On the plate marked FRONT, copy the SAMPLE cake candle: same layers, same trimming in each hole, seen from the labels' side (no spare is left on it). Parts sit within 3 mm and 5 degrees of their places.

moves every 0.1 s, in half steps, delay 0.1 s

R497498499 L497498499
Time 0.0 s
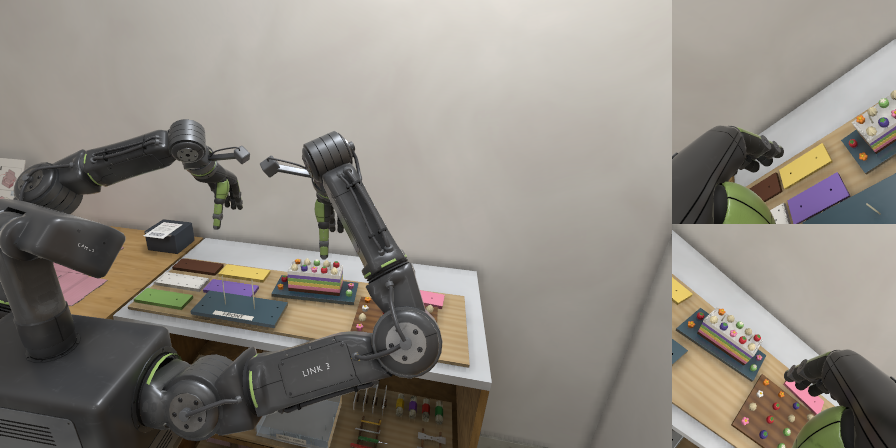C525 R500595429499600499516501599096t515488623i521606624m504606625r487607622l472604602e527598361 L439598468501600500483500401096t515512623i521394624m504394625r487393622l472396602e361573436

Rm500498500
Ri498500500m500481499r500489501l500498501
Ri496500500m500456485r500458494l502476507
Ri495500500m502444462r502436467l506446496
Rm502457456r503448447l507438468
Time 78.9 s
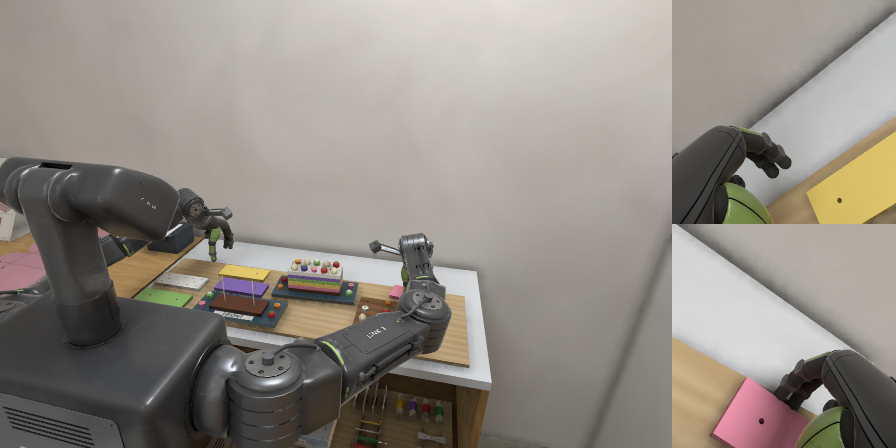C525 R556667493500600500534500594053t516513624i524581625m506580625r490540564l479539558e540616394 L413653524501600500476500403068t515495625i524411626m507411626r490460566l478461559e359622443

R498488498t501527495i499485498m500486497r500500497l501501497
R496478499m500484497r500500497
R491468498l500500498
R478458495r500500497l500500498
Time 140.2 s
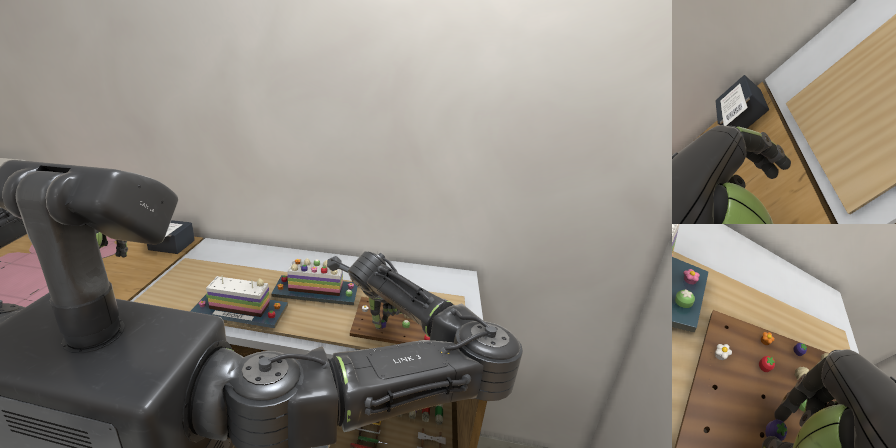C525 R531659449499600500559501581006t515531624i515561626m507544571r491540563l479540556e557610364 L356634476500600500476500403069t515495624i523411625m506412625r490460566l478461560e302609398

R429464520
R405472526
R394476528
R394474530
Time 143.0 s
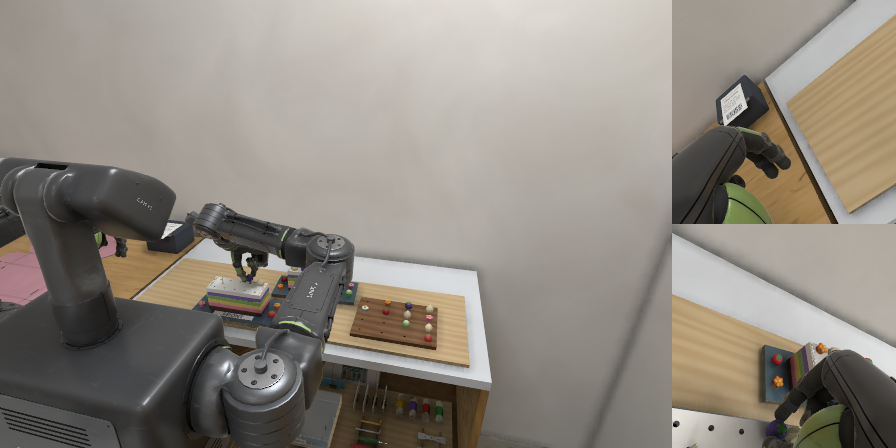C525 R447645477500600501557500582006t515531624i515561626m507544571r491540563l479540556e500601418 L356634476500600500476500403069t515495624i523411625m506412625r490460566l478461560e302608398

R502506498
R502506498
R502504498t500502499i500498499
R502502498t500501500i500499500
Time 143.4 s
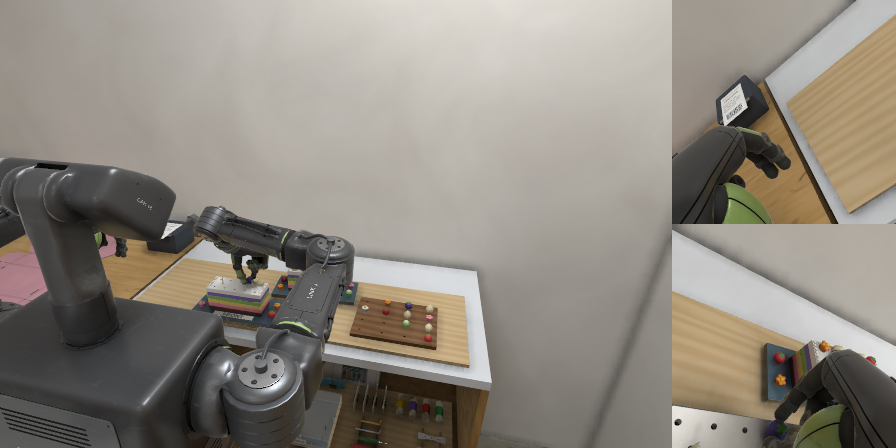C525 R447646477500600501557500582007t515531624i515561625m507544571r491540563l479540556e500602419 L356634476500600500476500403069t515495624i523411625m506412625r490460566l478461560e302608398

Rt500499500i500501500
Rt500497500i500503500
Rt500496500i500504500
Rt500497500
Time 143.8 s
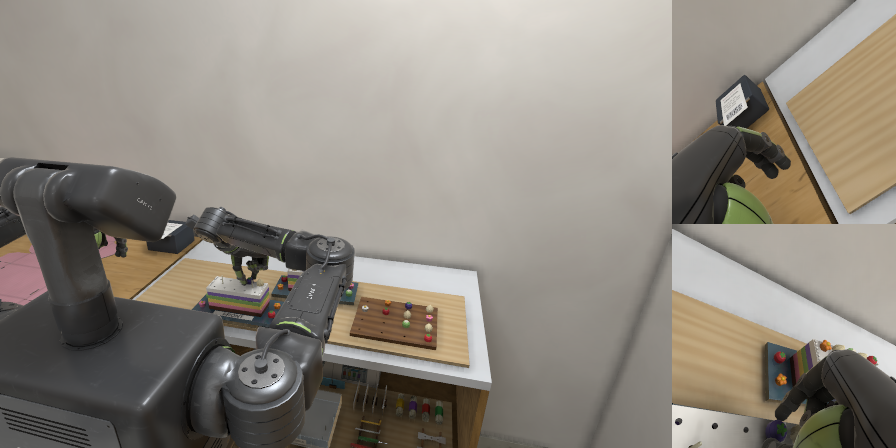C525 R447647477500600501557500582010t515528624i516564625m507544571r491540563l479540556e500602419 L356634476500600500476500403069t515495624i523411625m506412625r490460566l478461560e302608398

Rt500499500m500500502r500500501l500500501
Rr500500502l500500502
hold
Rm500500502r500500502l500500502
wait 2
R503478497
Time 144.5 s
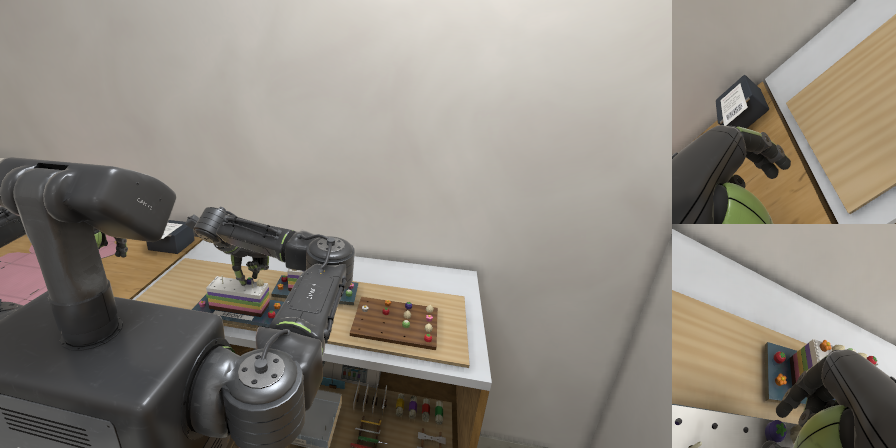C525 R447647477500600501557500582012t515527624i515566626m507544574r491540565l479540559e500602419 L356634476500600500476500403069t515495624i523411625m506412625r490460566l478461560e302608398

R509458496
R534452494500498500500
R560462492
R586486491e570492476
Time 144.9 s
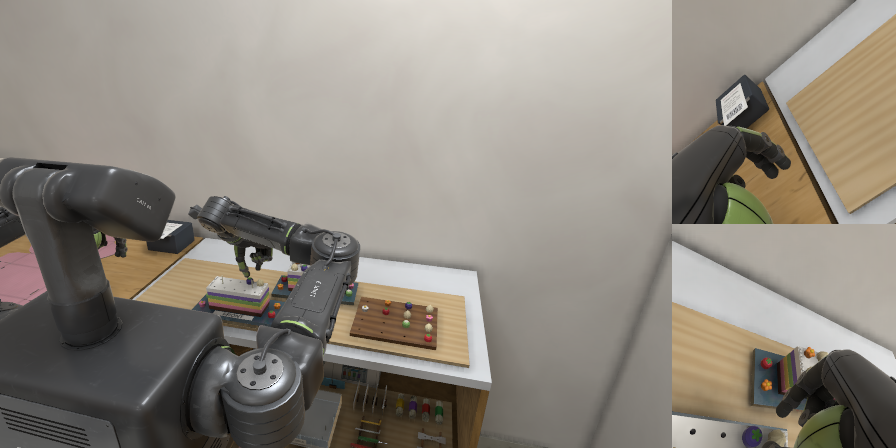C525 R452639476500600501556499583012t515527624i515566626m507544574r491540565l479540559e503599418 L356634476500600500476500403069t515495624i523411625m506412625r490460566l478461560e301608398

R604508489500498500500e587502466
R610518487e589512459
R612520487e586516454
R610520487500498500500e581516449
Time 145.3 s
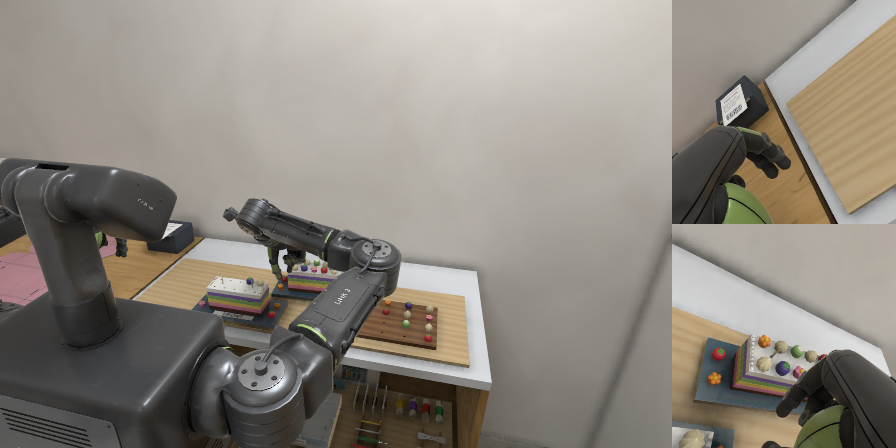C525 R477642473500600500555500583012t515527624i515566626m507544574r491540565l479540559e525600407 L356634476500600500476500403069t515495624i523411625m506412625r490460566l478461560e302608398

R610518487
R610520487500498500500
R610520489500498500500
R612520489500498498500e558512438
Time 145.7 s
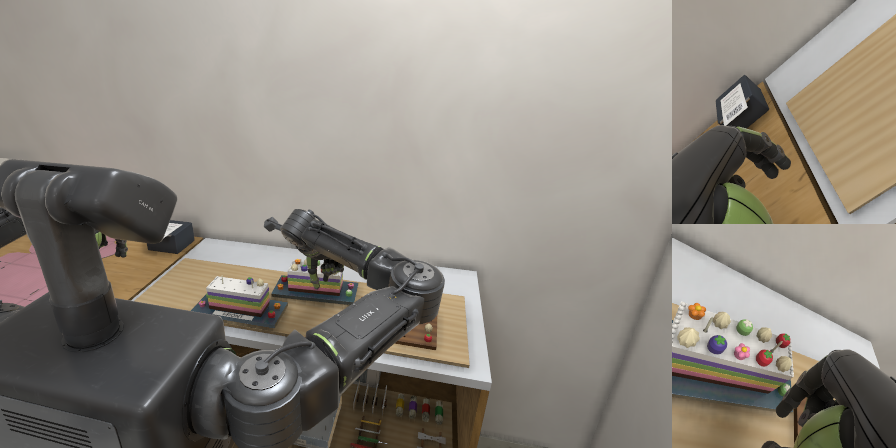C525 R497646470499600500554500584012t515527624i515566626m507544574r491540565l479540559e537603398 L356634476500600500476500403069t515495624i523411625m506412625r490460566l478461560e301609398

R612520487e553506435
R610518487500498500500
R610520487
R610520487500498500500
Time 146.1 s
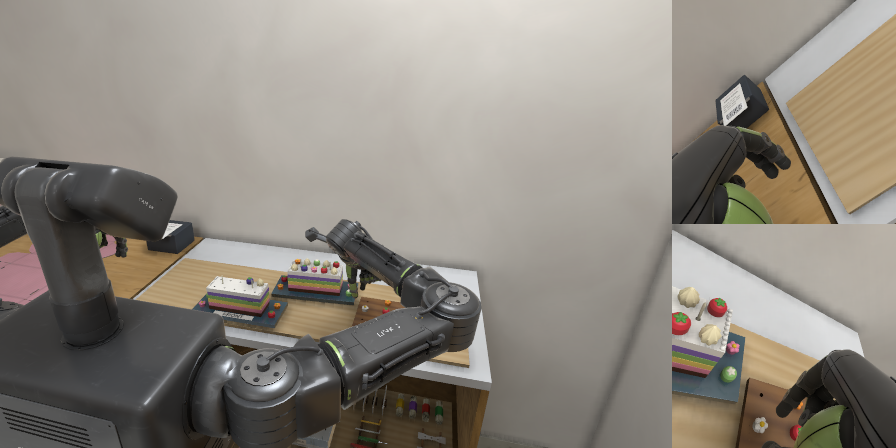C525 R521650468500600500553500585012t515527624i515566626m507544574r491540565l479540559e549606384 L356634476500600500476500403069t515495624i523411625m506412625r490460566l478461560e301608398

R610520487
R610520487
R608520486500498500500e519504457
R602518487e514500464
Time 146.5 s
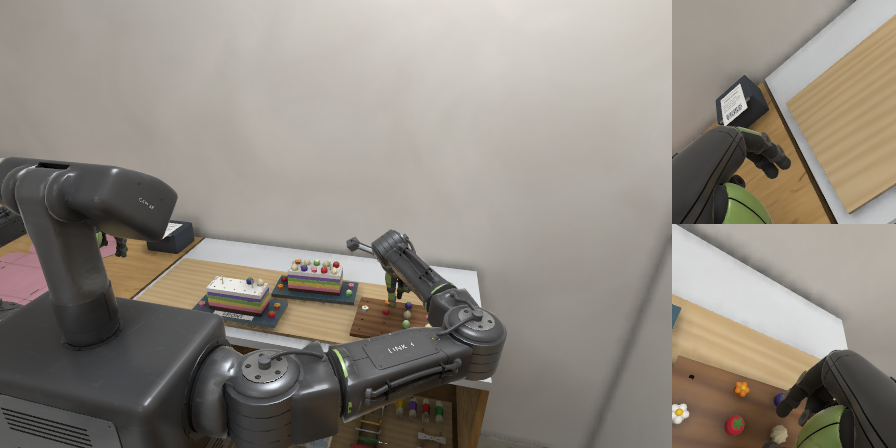C525 R545655465499600500552501586012t515527624i515566626m507544574r491540565l479540559e555609372 L356634476500600500476500403069t515495624i523411625m506412625r490460566l478461560e301608398

R592514489e510504471
R566510491e505504487
R539506493502498498500
R518502496
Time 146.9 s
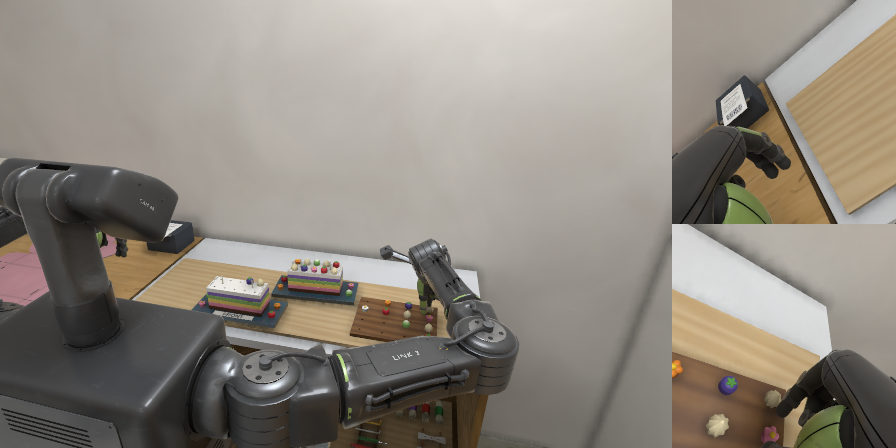C525 R562658463499600500551501586012t515527624i515566626m507544574r491540565l479540559e557609366 L356634476500600500476500403069t515495624i523411625m506412625r490460566l478461560e301608398

R504498499500500500500
hold
hold
R500498498
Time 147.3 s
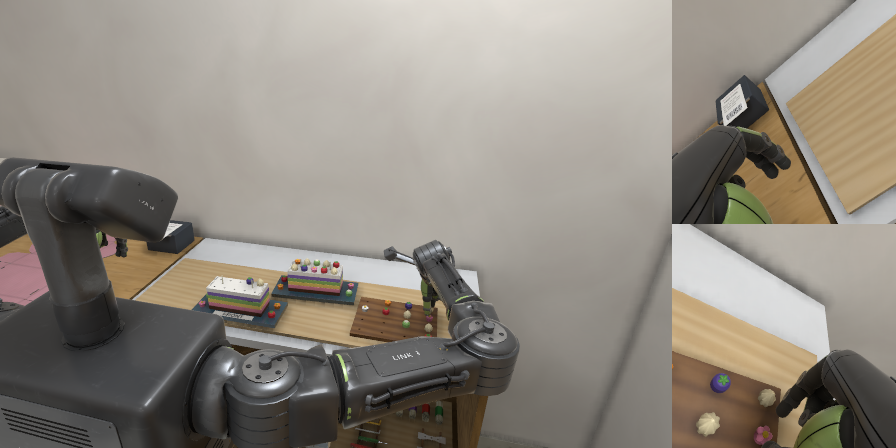C525 R563659463500600500550501586012t515527624i515566626m507544574r491540565l479540559e557609366 L356634476500600500476500403069t515495624i523411625m506412625r490460566l478461560e301608398

hold
R499502496
R499510496
R500518498
R500524498
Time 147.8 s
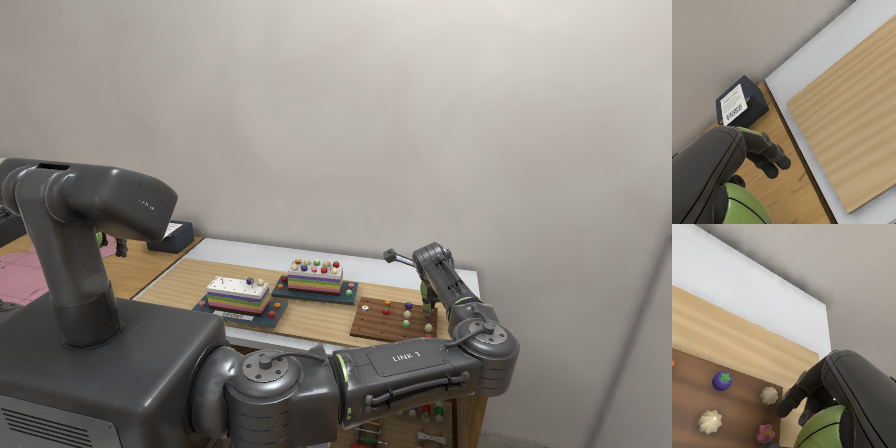C525 R563660462500600500550500586012t515527624i515566626m507544574r491540565l479540559e557610365 L356634476500600500476500403069t515495624i523411625m506412625r490460566l478461560e301608398

R500522498
R500514498
R500506498
hold
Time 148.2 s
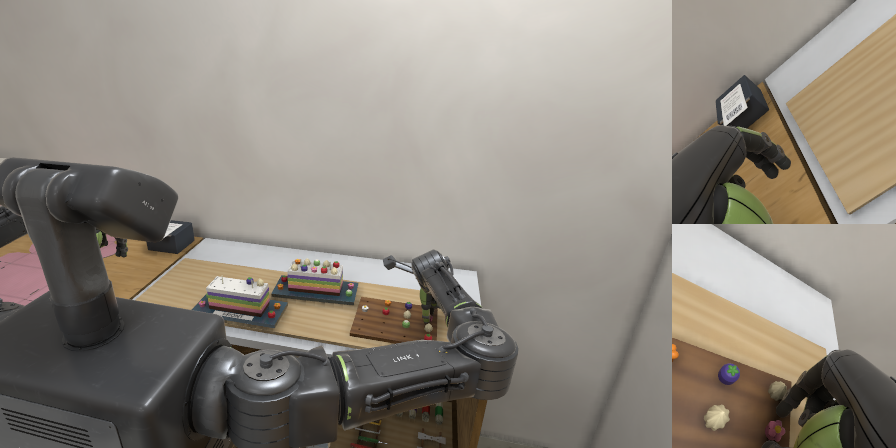C525 R563665462500600500550501586012t515527624i515566626m507544574r491540565l479540559e557611365 L356634476499600500476500403069t515495624i523411625m506412625r490460566l478461560e301608398

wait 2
Rt500505500i500494500
hold
Rt500505500i500494500
Rt500500499
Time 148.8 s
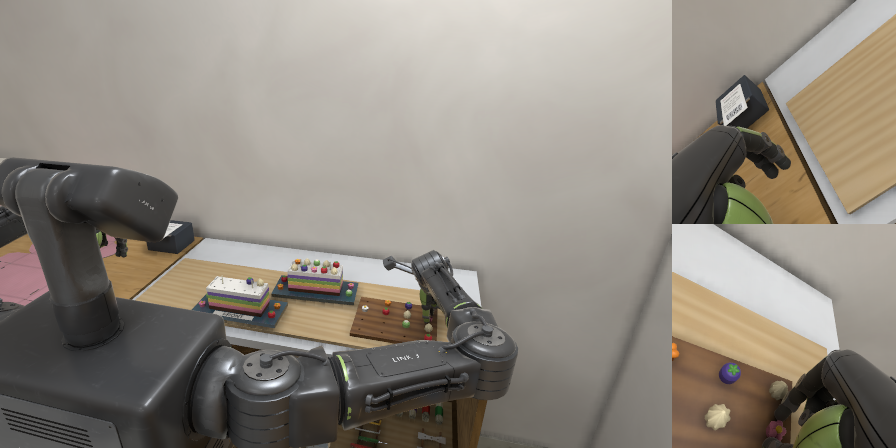C525 R563665462500600500550501586007t515530624i515562626m507544574r491540565l479540559e557611366 L356634476499600500476500403069t515495624i523411625m506412625r490460566l478461560e301608398

R502500498t500503499i501495498m500500499l500500499
Rm500500498r499500498l500500498
R500498498t501505499i501496499m500500497
R500498498r500500497l500500498
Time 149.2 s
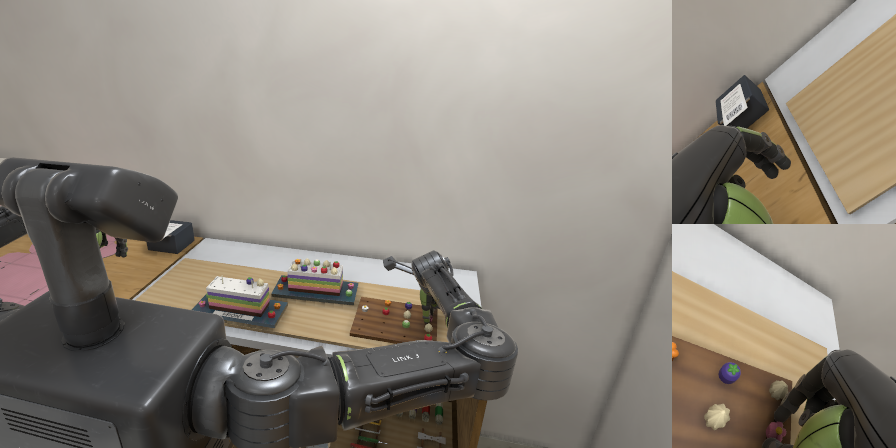C525 R563665462500600500550501586007t515530624i516560625m507544573r490540564l479540558e557612366 L356634476500600500476500403069t515495624i523411625m506412625r490460566l478461560e301608398

Rm500500498
Rr500501499
hold
R500494498
R500486498
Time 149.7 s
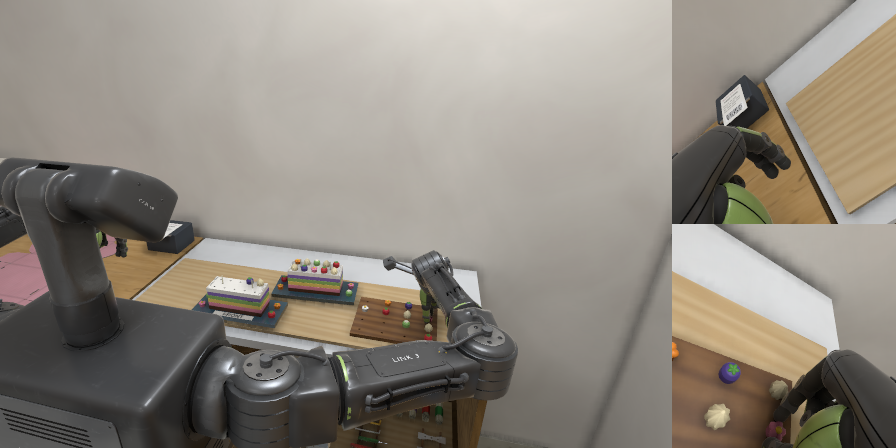C525 R563665462500600500550501586007t515530624i516560626m507544570r490541562l478540557e557612366 L356634476500600500476500403069t515495624i523411625m506412625r490460566l478461560e301608398

R500472498
R498462498
R478456501
R449458503
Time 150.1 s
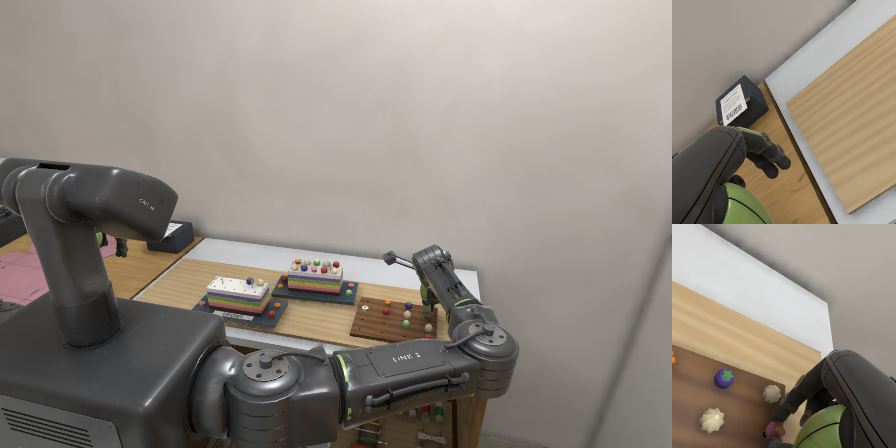C525 R563660462500600500550500586007t515530624i516560626m507544570r490541562l478540557e557610365 L356634476499600500476500403069t515495624i523411625m506412625r490460566l478461560e301608398

R424464507e494484520
R406468509
R395474509
R395478509500500500500
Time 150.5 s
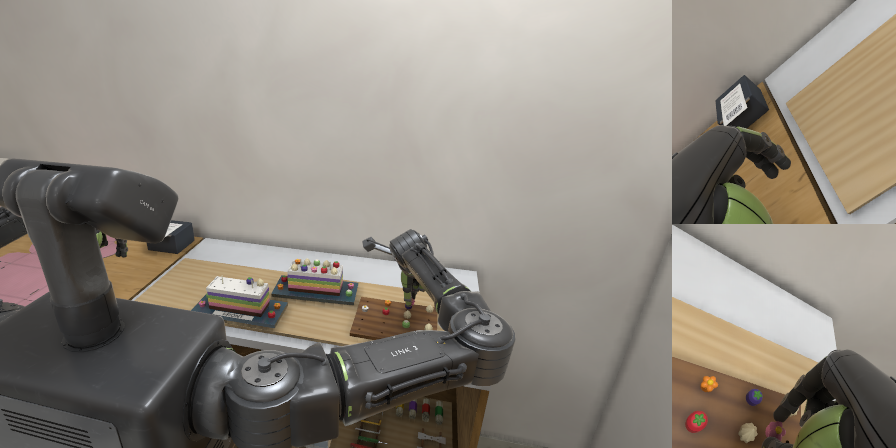C525 R548653464500600500550500586007t515530624i516560626m507544570r490541562l478540557e556607369 L356634476499600500476500403069t515495624i523411625m506412625r490460566l478461560e301609398

R395480509
R395482509e473488551
R395482509e469488554
R395482508e462486558
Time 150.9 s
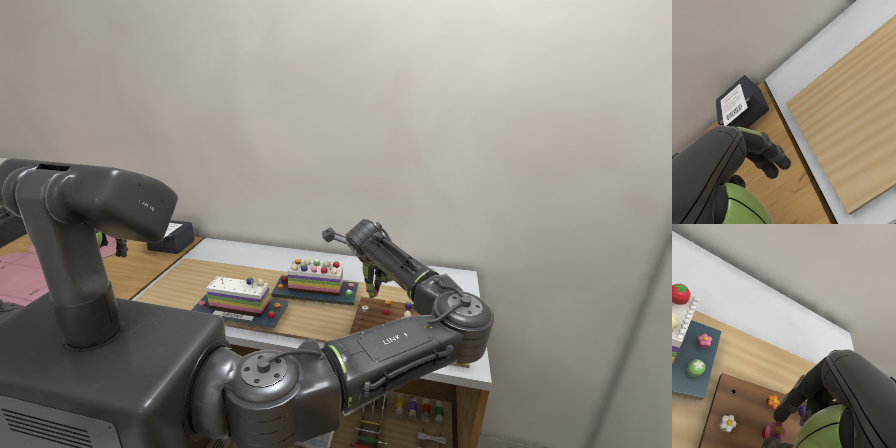C525 R525649467500600500551500586007t515530624i516560626m507544570r490541562l478540557e551606380 L356634476500600500476500403069t515495624i523411625m506412625r490460566l478461560e301608398

R395484508
R395482508
R394480510500498502500
R395482509
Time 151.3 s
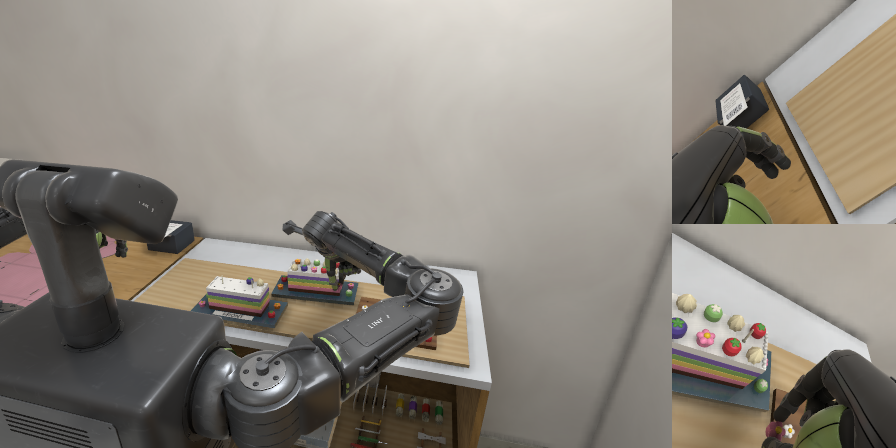C525 R502645470500600500551500586007t515530624i516560626m507544570r490541562l478540557e542603393 L356634476500600500476500403069t515495624i523411625m506412625r490460566l478461560e302609398

R397482509e433484558
R397482507e429482555
R397484507e422486553
R397484507e418486547
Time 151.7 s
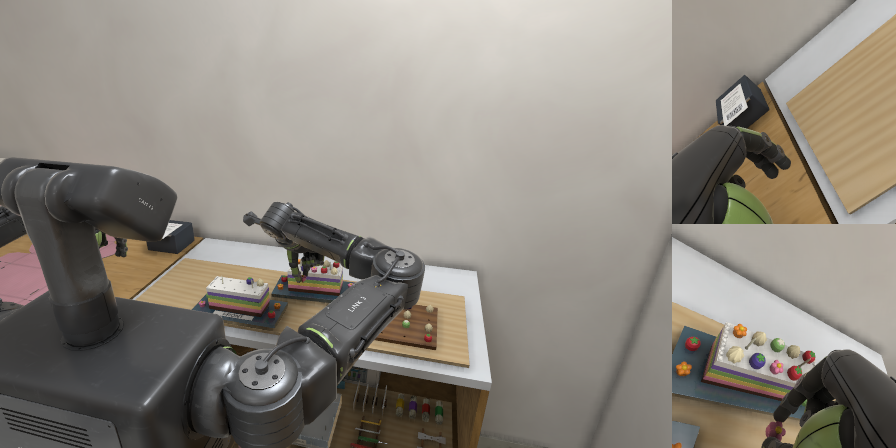C525 R479642473500600500550500587007t515530624i516560626m507544570r490541562l478540557e528600406 L356634476500600500476500403069t515495624i523411625m506412625r490460566l478461560e301608398

R397484507
R397486507
R403496508500498500500
R411510506
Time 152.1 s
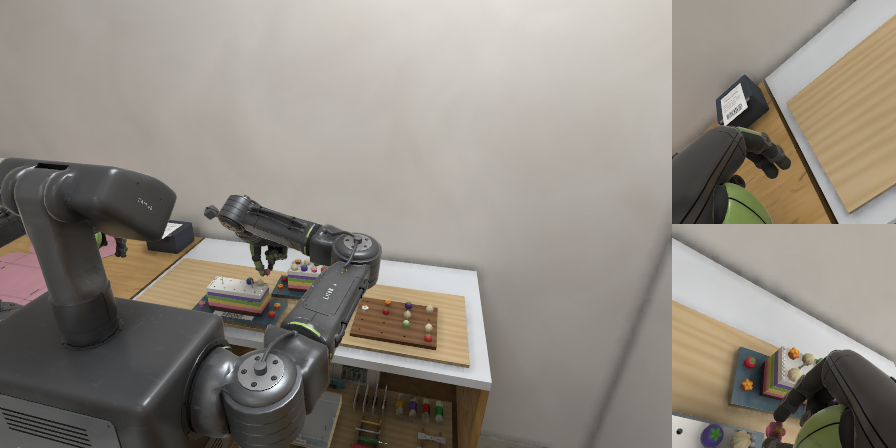C525 R454639476500600500550500587007t515530624i516560626m507544570r490541562l478540557e505598417 L356634476500600500476500403069t515495624i523411625m506412625r490460566l478461560e301608398

R433520503
R459520501
R482512500
R496504499e490498502
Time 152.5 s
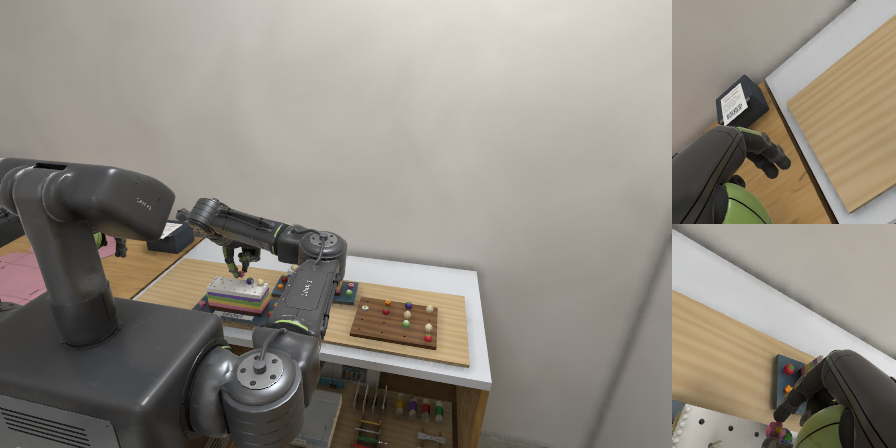C525 R441642478501600499549500587007t515530624i516560626m507544570r490541562l478540557e496600419 L356634476500600500476500403069t515495624i523411625m506412625r490460566l478461560e302608398

Re494496501
hold
hold
R502496498
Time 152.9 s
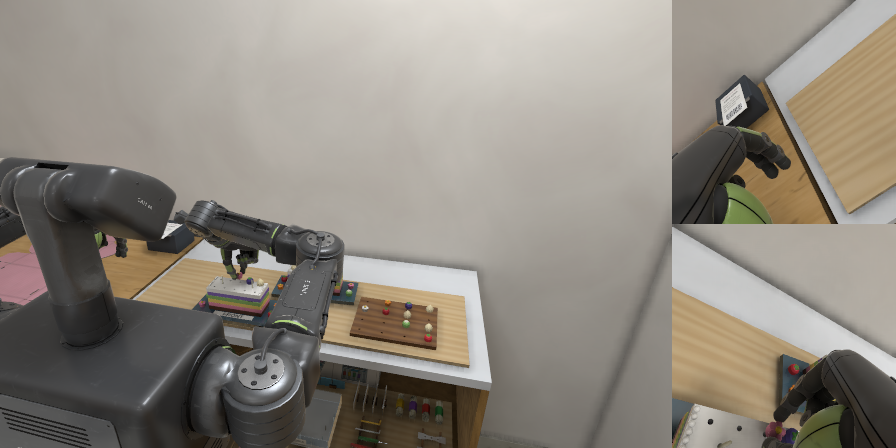C525 R440643478500600500549500587007t515530624i516560626m507544570r490541562l478540557e495600419 L356634476500600500476500403069t515495624i523411625m506412625r490460566l478461560e302608398

R503500497
R504504499500502500500
R502506500
R502506498
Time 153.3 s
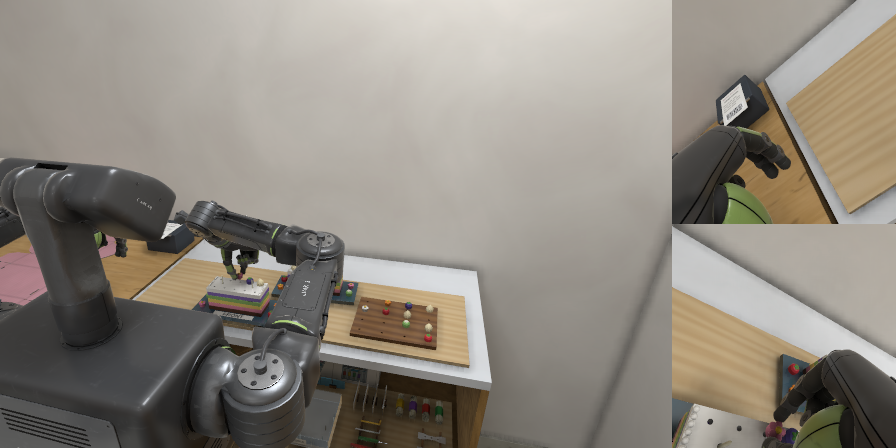C525 R441644478500600500550500587007t515530624i516560626m507544570r490541562l478540557e495600419 L356634476500600500476500403069t515495624i523411625m506412625r490460566l478461560e302608398

R501506496
R502506498
R502506498
R502506498
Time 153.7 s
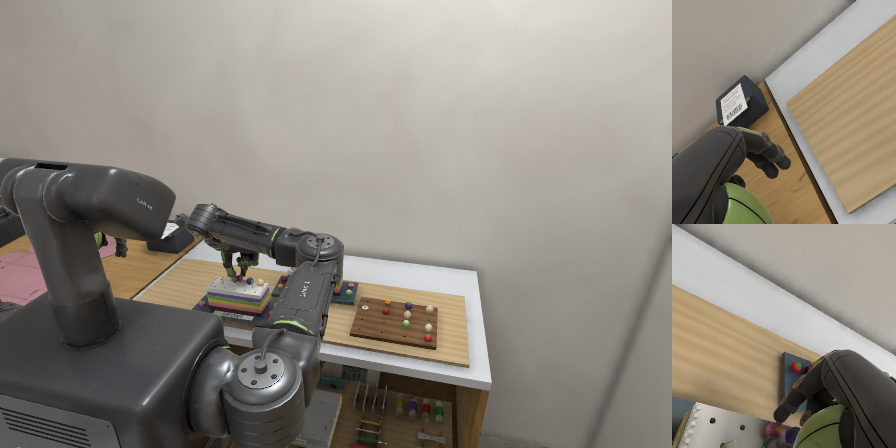C525 R441645478501600500550500587007t515530624i516560626m507544570r490541562l478540557e495601419 L356634476500600500476500403069t515495624i523411625m506412625r490460566l478461560e302608398

R502504498
R502502498t500502500i500498500
Rt500501500i500499500
Rt500498500i500502500
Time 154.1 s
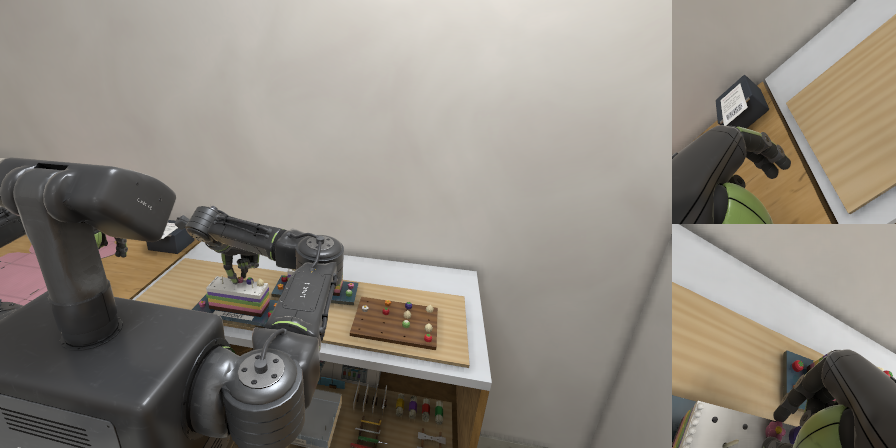C525 R441647478501600500550500587007t515530624i516561626m507544570r490541562l478540557e495602420 L356634476500600500476500403069t515495624i523411625m506412625r490460566l478461560e302608398

R502498498t500496500i500504500
hold
Rt500498500i499505500m500500501r500500501
Rt500501500i499503499m500500502r500500502l500500502
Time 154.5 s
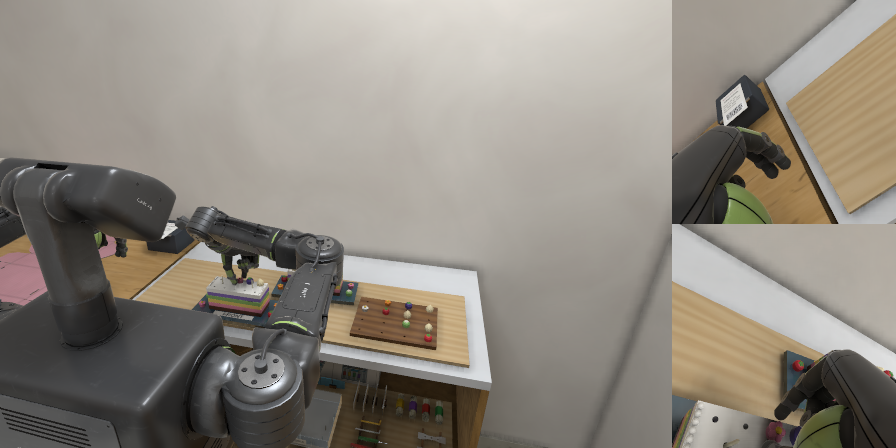C525 R441647478501600500550500587012t515527624i516564626m507544570r490541562l478540557e495602420 L356634476500600500476500403069t515495624i523411625m506412625r490460566l478461560e302608398

Rt500501500
Rm500500502r500500502
Rl501500501
Rm499500502r500499501
Rr500499501
Rl500500501
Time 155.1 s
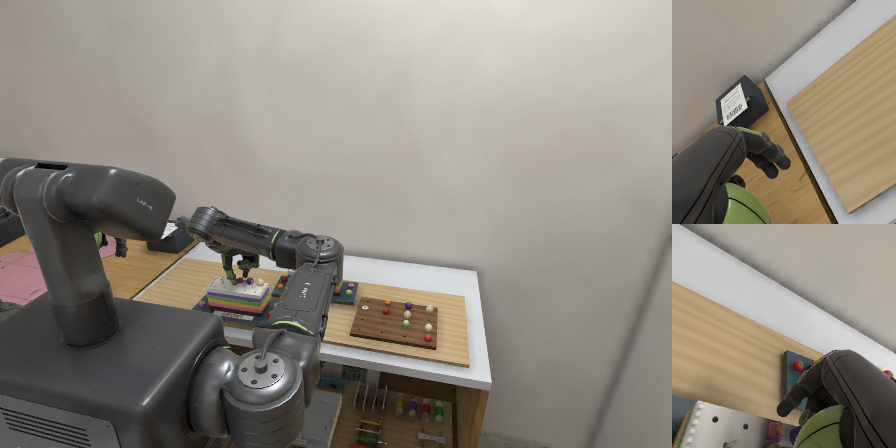C525 R441647478501600500550500587013t515527624i515567625m506544574r490540566l479539559e495602420 L356634476500600500476500403069t515495624i523411625m506412625r490460566l478461560e302608398

hold
Ri500499500
R503488495
R503470495
R516456496500496500500
R538452495500492500500
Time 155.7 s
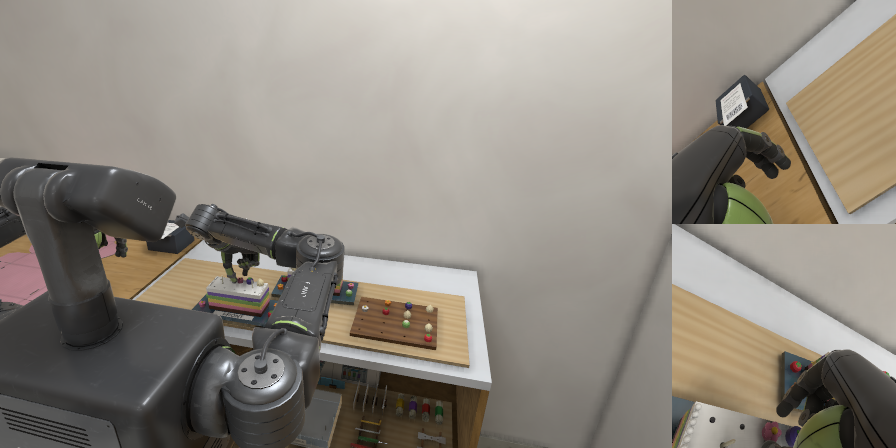C525 R441644478501600500550500587012t515527624i515566625m506544574r490540566l479539560e495601419 L356634476500600500476500403069t515495624i523411625m506412625r490460566l478461560e302608398

R567462495502488500500e562480484
R588482492500484500500e584490475
R601500491500482500500e597506466
R603516491500482502500e595520460
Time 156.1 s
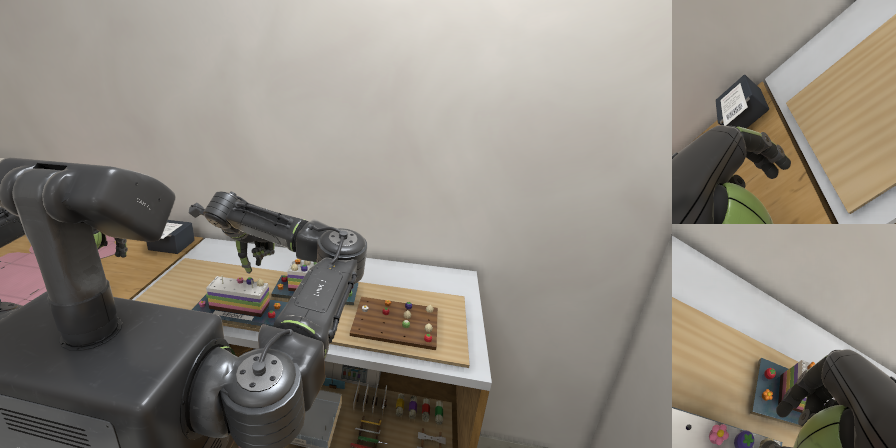C525 R456637477501600500541500591012t515527624i515566625m506544574r490540566l479539560e514598413 L356634476500600500476500403069t515495624i523411625m506412625r490460566l478461560e302608398

R603524491500482500500e592520452
R603526491500480500500
R600526489500480500500
R602528489500482500500
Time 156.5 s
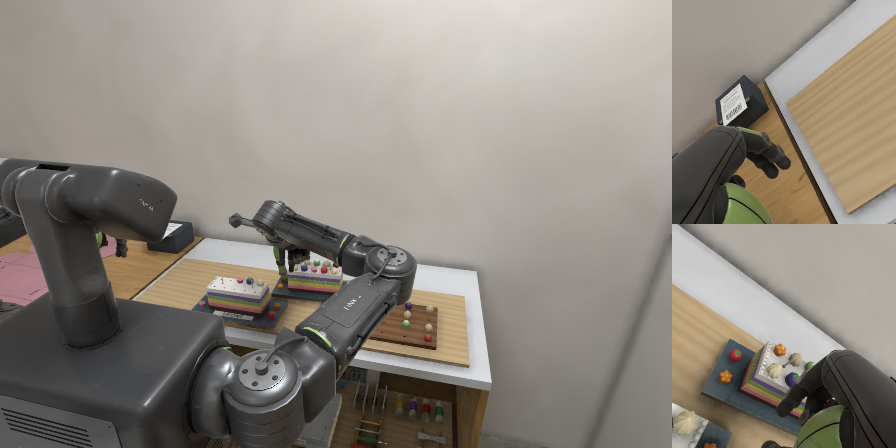C525 R475642475500600500529500596012t515527624i515566625m506544574r490540566l479539560e529601405 L356634476500600500476500403069t515495624i523411625m506412625r490460566l478461560e301609398

R605526491500482500500
R605526491500482500500e563518432
R603526491500480500500e553512435
R603528491500480500500e543512439
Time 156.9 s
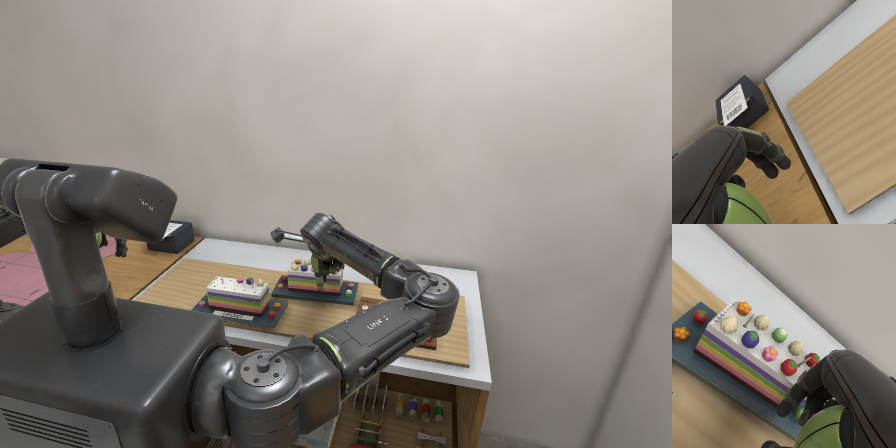C525 R498648472500600500515500599012t515527624i515566625m506544574r490540566l479539560e544607390 L356634476500600500476500403069t515495624i523411625m506412625r490460566l478461560e301608398

R603528491500482500500
R603526491500482500500
R598526490502482500500
R590524490502482500500
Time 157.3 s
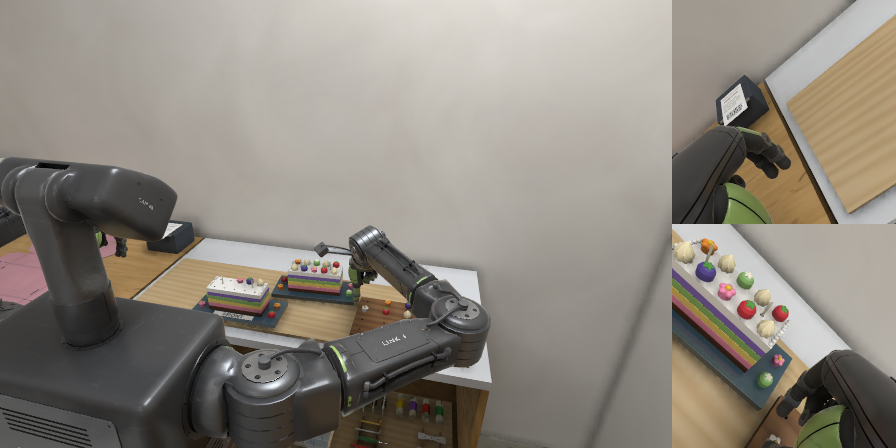C525 R522655470500600500499500600012t515527624i515566625m506544574r490540566l479539560e553610375 L356634476500600500476500403069t515495624i523411625m506412625r490460566l478461560e301608398

R570518492500486500500
R548510495500492500500
R526506496500496500500
hold
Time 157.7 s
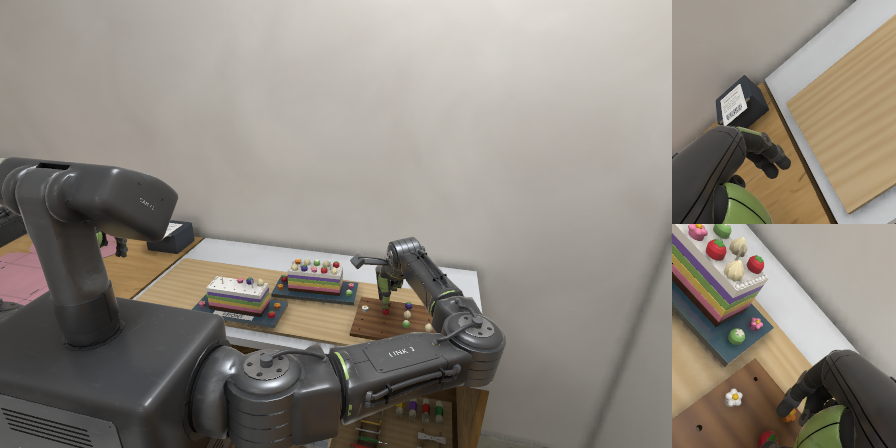C525 R536659469499600500490500600012t515527624i515566625m506544574r490540566l479539560e555612371 L356634476499600500476500403069t515495624i523411625m506412625r490460566l478461560e301608398

hold
hold
hold
hold
hold
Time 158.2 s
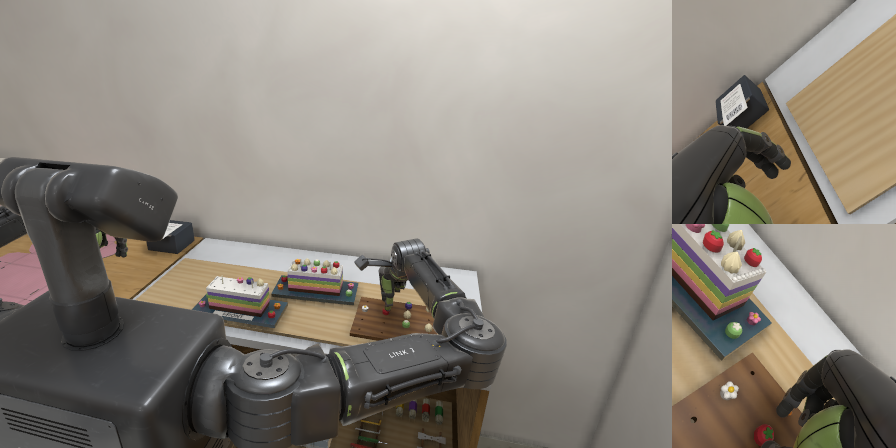C525 R536659469499600500490500599012t515527624i515566625m506544574r490540566l479539560e555612371 L356634476500600500476500403069t515495624i523411625m506412625r490460566l478461560e301608398

hold
R500506498
R500512498498500500500
R500520498
R500522498
R500516498
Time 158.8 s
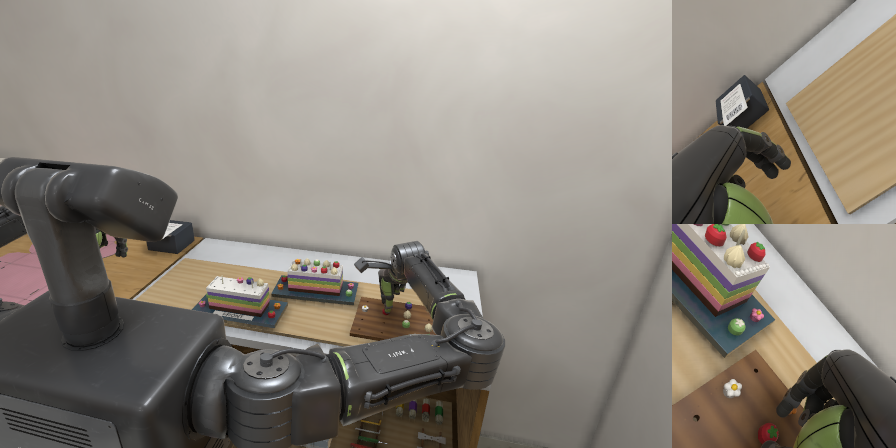C525 R536663469499600499490501599012t515527624i515566625m506544574r490540566l479539560e554614372 L356634476500600500476500403069t515495624i523411625m506412625r490460566l478461560e301608398

R500508498
hold
hold
hold
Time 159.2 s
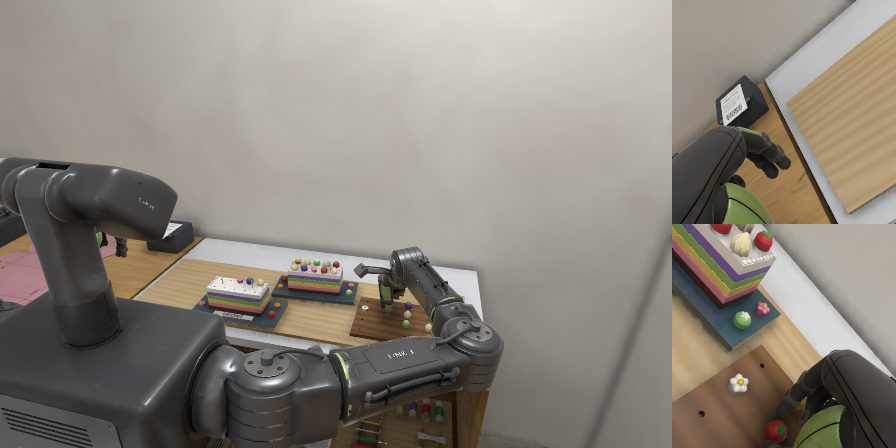C525 R536665469499600499490501599012t515527624i515566625m506544574r490540566l479539560e554614372 L356634476500600500476500403069t515495624i523411625m506412625r490460566l478461560e301608398

R502498498t500505500i500496500
hold
Rt500505500i500495500
R502498498t500504500i501495500
Rt500502499i500498499
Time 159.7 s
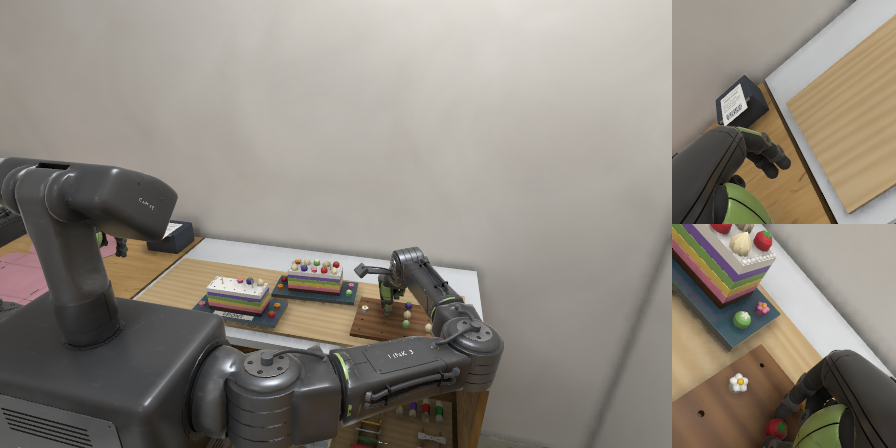C525 R536665469499600499490501599006t515532625i515562626m506544574r490540566l479539560e554614372 L356634476500600500476500403069t515495624i523411625m506412625r490460566l478461560e301608398

Rt500503499i500497499m500499498r500501498l500500498
R500496498i500498499m500499497
R500490498t500504499i500497499m500500497r500500497l500500498
R500480498m500500497r500500498l501500498e502488498
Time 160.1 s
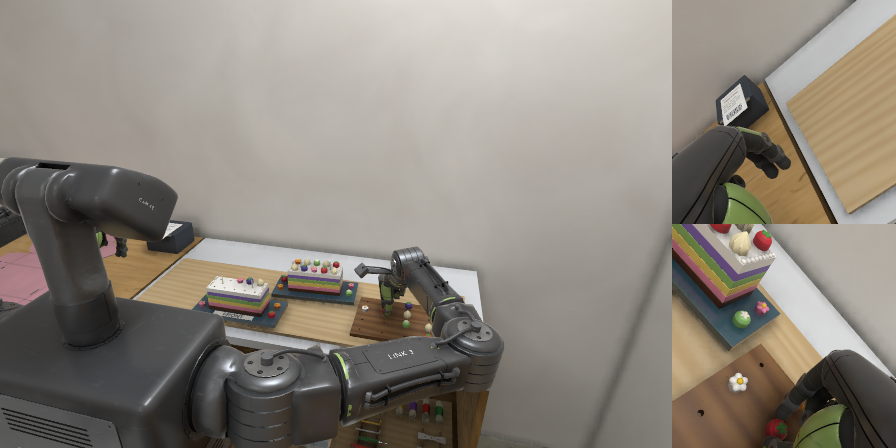C525 R536664469499600499490501599006t515532624i515562625m506544572r490541564l478540558e554614372 L356634476500600500476500403069t515495624i523411625m506412625r490460566l478461560e301608398

R495470497e502480500
R485462499e499486504
R457464502e495488513
R428468506
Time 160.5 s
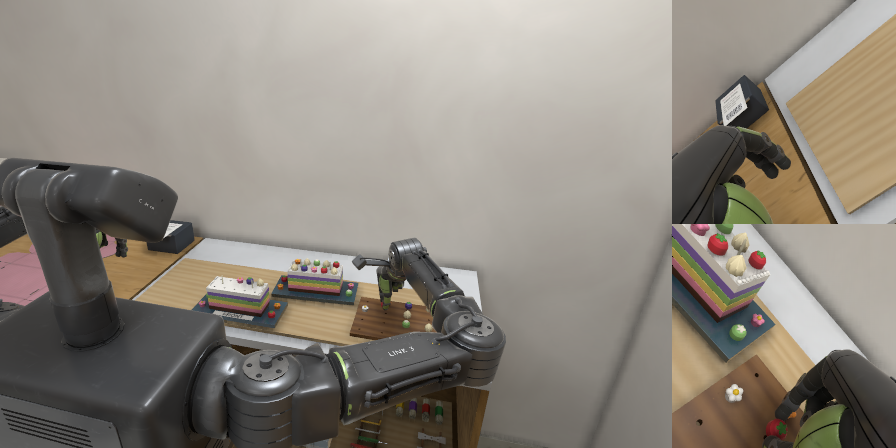C525 R532657469499600499490501599006t515532624i515562625m506544570r490540563l479540556e554611373 L356634476499600500476500403069t515495624i523411625m506412625r490460566l478461560e301608398

R407474507
R397472507
R395474506502498500500
R395476506
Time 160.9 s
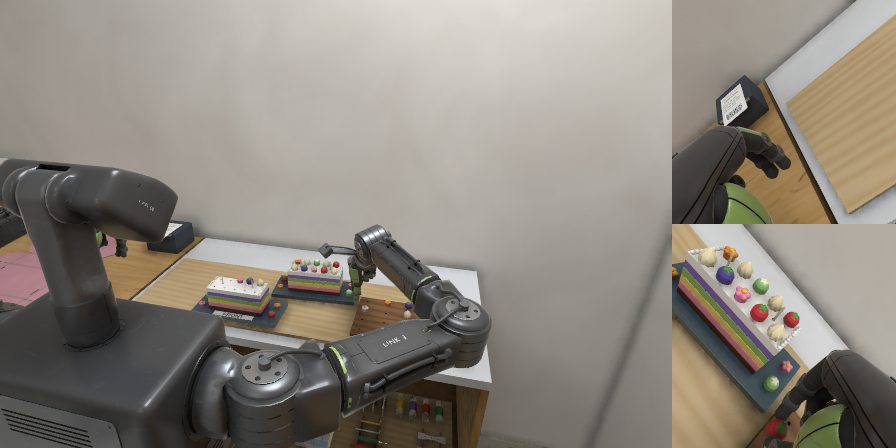C525 R513653471499600499490501599006t515532624i515562625m506544570r490540563l479540556e551609379 L356634476500600500476500403069t515495624i523411625m506412625r490460566l478461560e301609398

R397476507
R395474508e458482559
R395474506e450478561
R395474506e447478557
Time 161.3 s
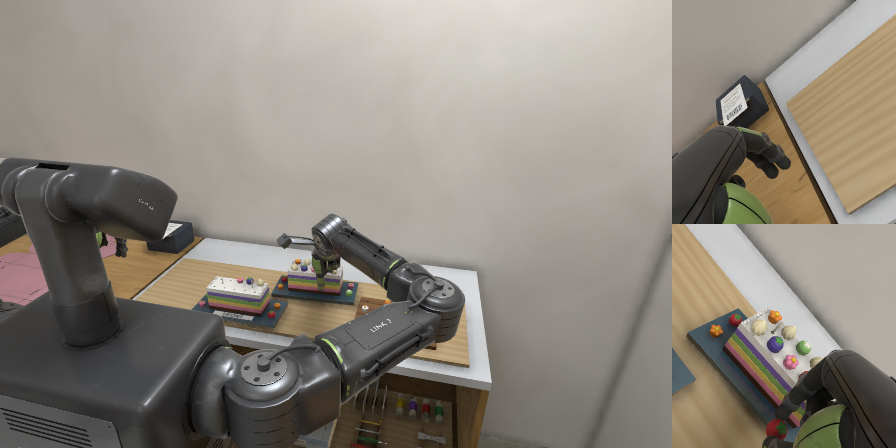C525 R487647474500600499489501599006t515532624i515562625m506544570r490540563l479540556e541606393 L356634476500600500476500403069t515495624i523411625m506412625r490460566l478461560e301608398

R397476505
R397474505
R397474505
R397476505
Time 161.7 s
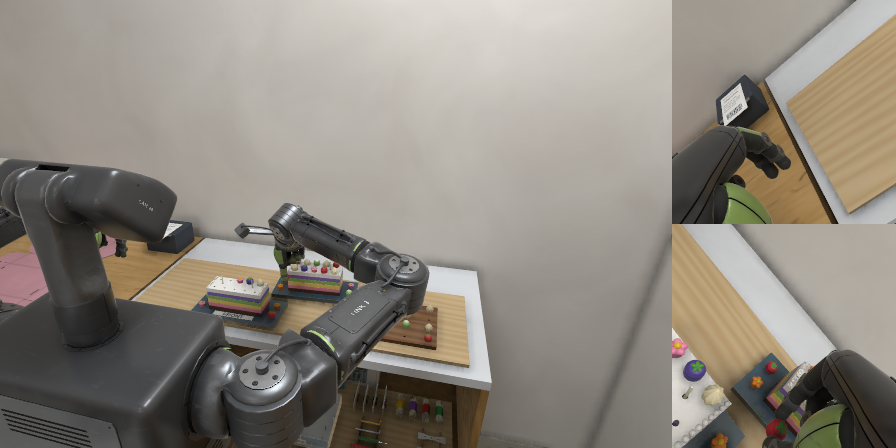C525 R467643476500600499489501599006t515532624i515562625m506544570r490540563l479540556e532603403 L356634476500600500476500403069t515495624i523411625m506412625r490460566l478461560e301609398

R397482505
R397488505e417482541
R405500505
R417510505
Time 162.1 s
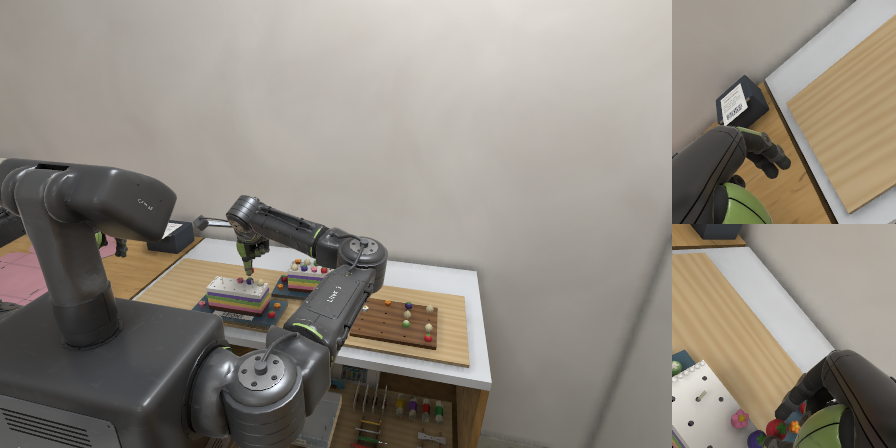C525 R445640478500600499489501599006t515532624i515562625m506544570r490540563l479540556e515600413 L356634476500600500476500403069t515495624i523411625m506412625r490460566l478461560e302608398

R443518501
R469514499
R487506499
hold
